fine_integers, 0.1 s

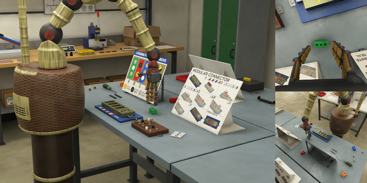R 457 -391 79, -1 0 -100, 45 89 0, 76. Base. Camera -1179 -1857 725, 69 67 -26, 70 -72 0
45716,-39095,7879,-7203,-30511,-13,7639,0,0,0

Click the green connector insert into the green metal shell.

45745,-39116,7398,-7201,-30504,-10,7638,1,1,0
